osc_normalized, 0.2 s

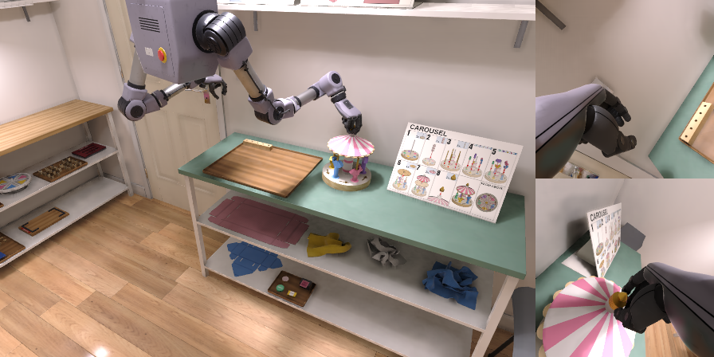R 544 -373 248, 0 0 -100, 4 -100 0, 7, tips 19 36 123, 22 66 125, 5 49 119, -12 42 56, -28 41 51. L 382 304 305, 36 12 -92, -93 13 -35, 25, tips 15 -27 124, 22 -67 125, 5 -67 125, -11 -40 66, -27 -37 59. Base. Camera -674 -1148 885, 58 62 -52, 71 -70 -4

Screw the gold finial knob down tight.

[0.000, 0.000, 0.000, 0.000, 0.000, 0.000, 1.00, -0.039, -0.141, 0.064, 0.012, 0.133, 0.044, 0.000, 0.000, 0.000, 0.000, 0.000, 0.000, 0.000, 0.000, 0.000, 0.000, 0.000, 0.000, 0.000, 0.000, 0.000, 0.48, 0.000, 0.000, 0.000, 0.000, 0.000, 0.000, 0.000, 0.000, 0.000, 0.000, 0.000, 0.000, 0.000, 0.000, 0.000, 0.000, 0.000, 0.000]
